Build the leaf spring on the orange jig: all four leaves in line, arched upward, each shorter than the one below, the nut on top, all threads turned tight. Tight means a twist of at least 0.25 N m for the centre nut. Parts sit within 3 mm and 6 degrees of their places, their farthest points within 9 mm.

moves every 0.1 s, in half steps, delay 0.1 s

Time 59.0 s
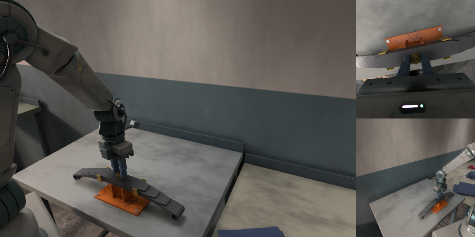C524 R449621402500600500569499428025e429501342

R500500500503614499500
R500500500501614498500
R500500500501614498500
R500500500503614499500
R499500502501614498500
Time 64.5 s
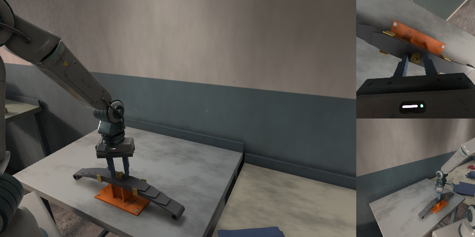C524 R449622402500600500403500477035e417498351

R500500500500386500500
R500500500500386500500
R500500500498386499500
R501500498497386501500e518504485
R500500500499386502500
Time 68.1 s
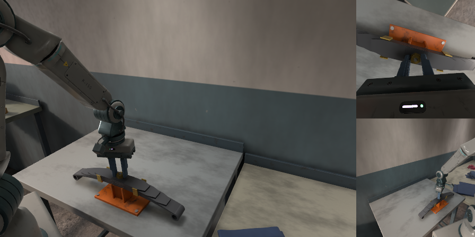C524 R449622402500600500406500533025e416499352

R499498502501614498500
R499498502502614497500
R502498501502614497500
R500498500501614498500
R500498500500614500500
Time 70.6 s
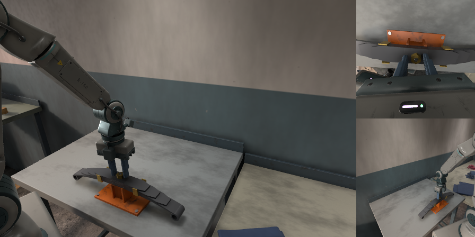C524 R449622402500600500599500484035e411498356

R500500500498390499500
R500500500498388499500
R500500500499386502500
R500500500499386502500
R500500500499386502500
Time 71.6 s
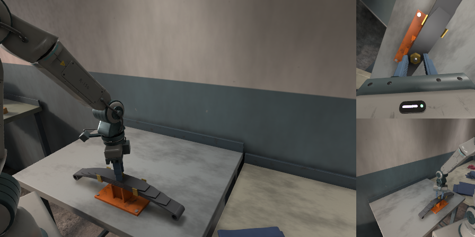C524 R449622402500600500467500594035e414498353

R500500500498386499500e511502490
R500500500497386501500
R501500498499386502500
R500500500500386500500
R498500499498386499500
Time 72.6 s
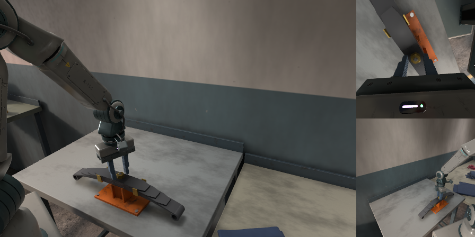C524 R449622402501600500435500424035e420499349

R501500498499388502500
R500500500499388502500
R502500501500386500500
R500500500500386500500e533510476
R500500500499386502500
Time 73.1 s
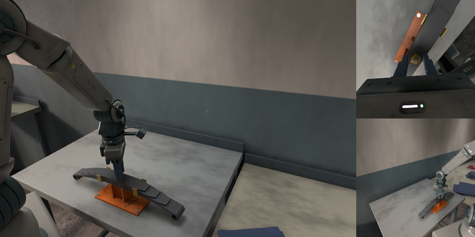C524 R449622402501600500532500405035e426501344

R501500498497388501500
R500500500500404500500
R498502499500428500500
R500502500500458500500e530516481
R502500501
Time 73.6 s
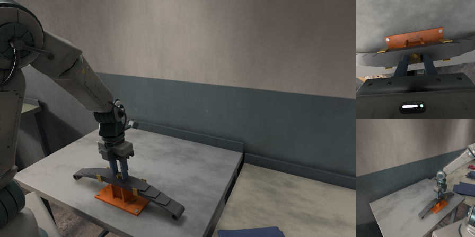C524 R449622402501600500588499453035e436505338

hold
R500498500500500500465
hold
R500500500
hold
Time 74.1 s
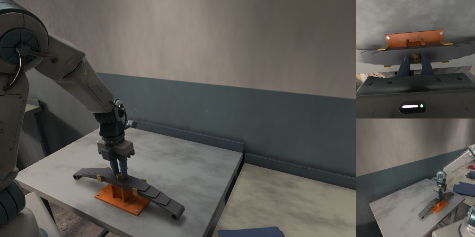C524 R449622402500600500589500455025e437505337

R500500500500502500500
R500500500500520500500
R500500500500546500500
R500500500500576500500
R500500500501598498500
R500500500501610498500
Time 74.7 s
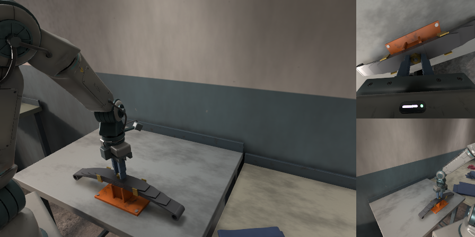C524 R449622402500600500555499417025e430502342

R500500500503612499500
R500500500503612499500
R500500500503614499500
R500500500503614499500
R499500502503614499500
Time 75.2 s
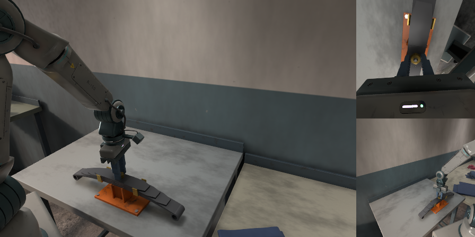C524 R449622402500600499456499410025e422500348

R499500502502614497500
R499500502502614497500
R499500502504614498500
R499500502504614498500
R499500502502614497500
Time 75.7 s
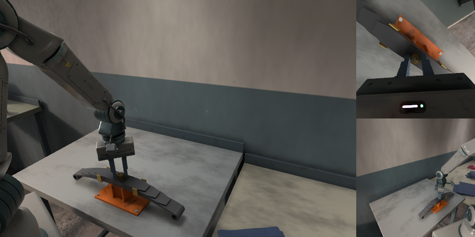C524 R449622402500600500400500493025e418499351

R499500502501612498500
R501500503501612498500
R501498503502614497500
R501498503502614497500
R501498503501614498500
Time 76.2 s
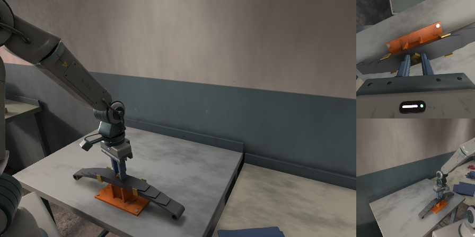C524 R449622402500600500443500582025e415499353

R501498503501614498500
R502498501501614498500
R502498501501614498500
R500498500501614498500
R500498500501614498500
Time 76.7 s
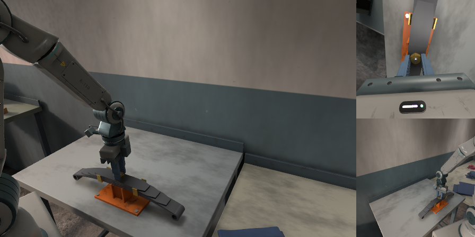C524 R449622402500600500543500590025e413498355

R500498500501614498500
R500498500501614498500
R500498500501614498500
R500498500501614498500
R500498500502612497500
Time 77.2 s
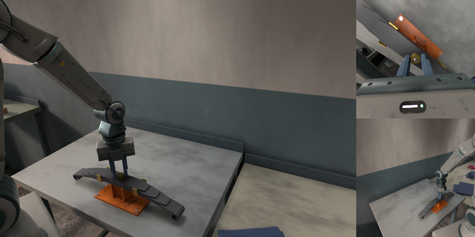C524 R449623402499600500600501509025e412498356

R500498500502596497500
R500498500501574498500
R500498500499544497500
hold
hold
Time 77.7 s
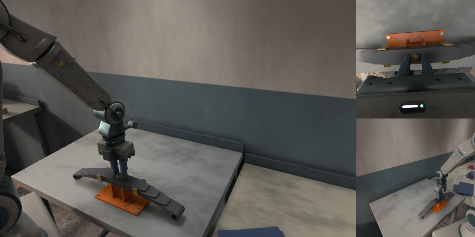C524 R449623402500600500589500454025e411498356

hold
R500498500499500497510
hold
hold
R500500500500500500500
R500500500500490500500
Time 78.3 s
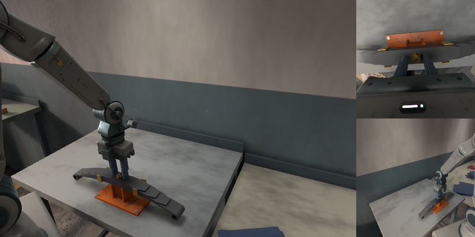C524 R449622402501600500589499454035e411498356

R500500500500468500500
R498500499500442500500
R501500498497414501500e510500495
R501500498497396501500
R502500501500388500500
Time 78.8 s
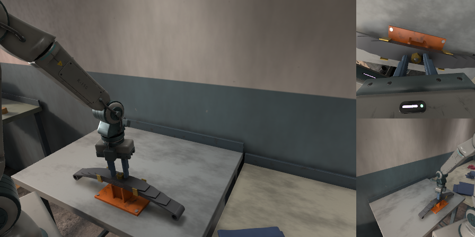C524 R449622402500600499600500502035e413498355

R500500500500386500500
R500500500500386500500
R500500500497386501500
R500500500497386501500
R500500500499386502500
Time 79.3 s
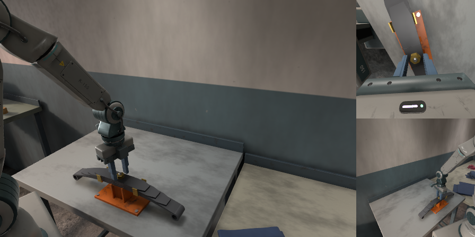C524 R449622402501600500549500587035e414498354

R500500500499386502500
R500500500500386500500
R500500500500386500500
R501500498498386499500e512500491
R501500498498386499500
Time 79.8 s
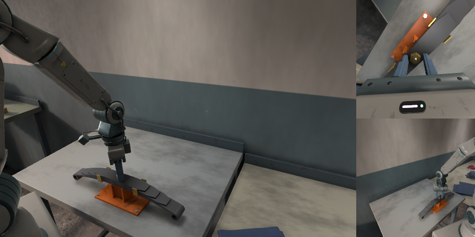C524 R449622402500600500449500586035e415498353

R500500500499386502500
R500500500499386502500
R500500500498386499500
R500500500498386499500
R500500500497386501500
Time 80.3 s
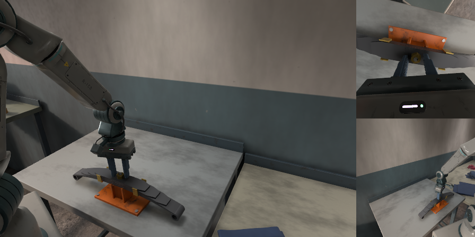C524 R449622402501600500400501499035e418499351

R500500500499386502500
R500500500499386502500e516504484
R500500500500386500500
R501500498500388500500
R500500500498388499500
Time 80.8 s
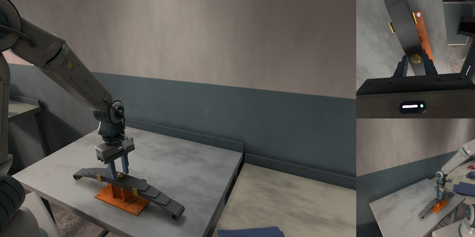C524 R449622402500600500451500413035e422500348

R500500500497386501500e530506481
R500500500497386501500
R501500498499386502500
R498500499499386502500
R500500500500396500500
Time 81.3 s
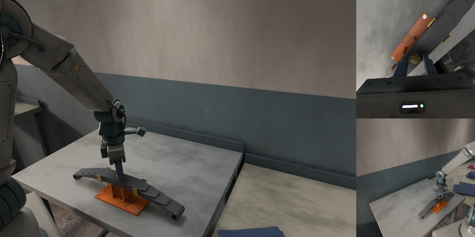C524 R449622402500600499550499414035e430502342

R502502501500416500500
R500502500500442500500
R500500500500472500500
hold
hold
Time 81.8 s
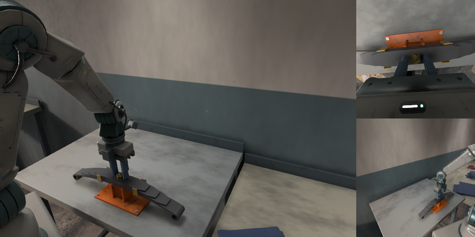C524 R449622402501600500588499453035e436504338

R500500500500500500465
hold
hold
hold
R502500501500512500500
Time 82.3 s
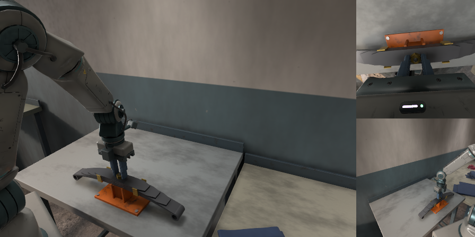C524 R449622402501600500588499453025e436504338

R500500500500536500500
R500500500500562500500
R500500500500586500500
R500500500503600499500
R500500500503604499500
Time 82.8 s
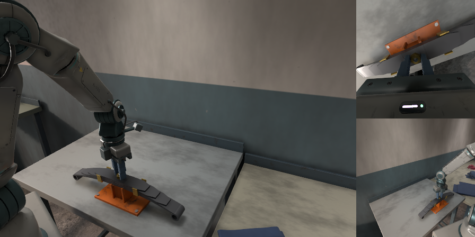C524 R449622402500600499554499416025e429501343

R500500500503604499500
R500500500503604499500
R500498500503606499500
R500498500503606499500
R500498500503604499500
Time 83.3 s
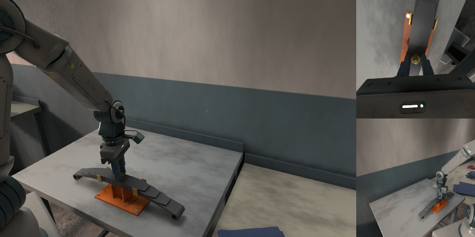C524 R449623402500600499462499408025e422500349

R500498500503604499500
R500498500502606497500
R500498500502606497500
R500498500502606497500
R500498500502604497500
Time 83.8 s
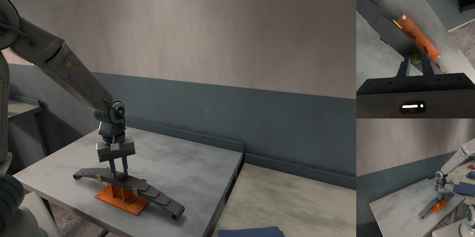C524 R449623402500600499402500479025e418499351

R500498500502604497500
R500498500501606498500
R500498500501606498500
R500498500501604498500
R500498500501604498500
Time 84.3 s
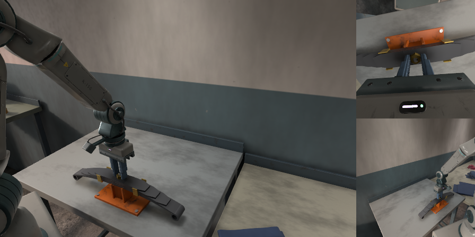C524 R449623402500600500427500568025e416499353

R499498502501606498500
R499498502501606498500
R499498502501606498500
R500498500501606498500
R500498500501604498500
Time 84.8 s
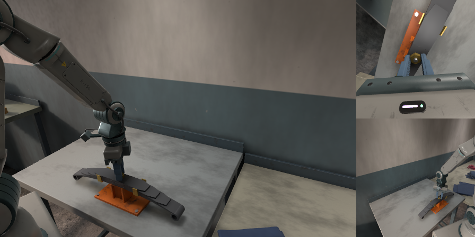C524 R449623402500600500515500599025e414498355

R499498502501604498500
R499498502501606498500
R499498502501602498500
R499498502501590498500
R499498502501576498500
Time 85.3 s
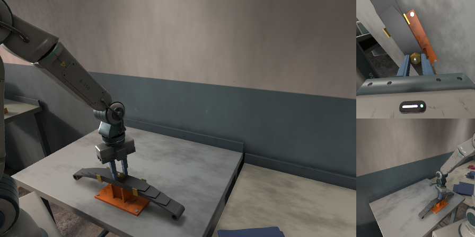C524 R449623402500600499588501547025e413498356

R499498502501562498500
R499498502501546498500
R500498500501526498500
hold
hold
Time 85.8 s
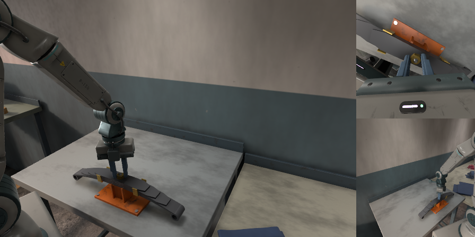C524 R449623402500600499600500508025e412498357

R498498499500500500521
hold
hold
hold
hold
R501492498
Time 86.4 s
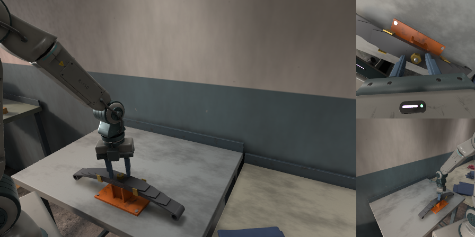C524 R449623402500600499600500508046e412498356

R500484500
R500466500
R498448499500500500525
R496430495
R493418491
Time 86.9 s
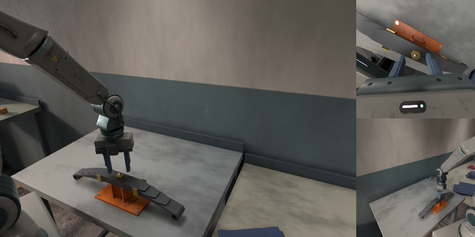C524 R448614402500600500600500508071e405496350

R490420489
R491428488
R492448490
R494468494
R497486498
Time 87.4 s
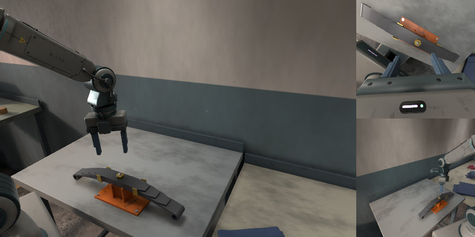C524 R446596400501600500600499508071e394496342

hold
hold
R502510501500498500468
R503522502500496500500
R506542506500492500500
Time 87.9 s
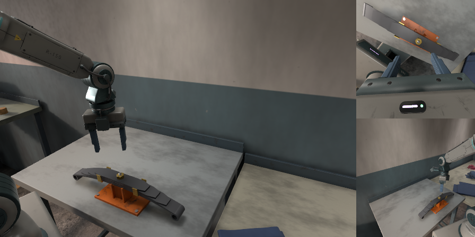C524 R446596400500600500600500509046e395496342

R508562510500488500500
R510576511500486500500
R510578511500484500500
R508568507500488500500
R504556505500492500500
